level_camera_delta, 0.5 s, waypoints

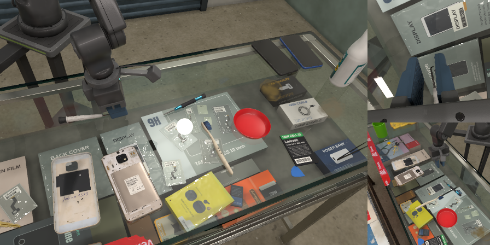R -99 513 432, 18 98 5, 27 0 -96, 18. Camera 537, 8 79 61, 99 -10 0

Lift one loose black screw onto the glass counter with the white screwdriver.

R512505503494500516500
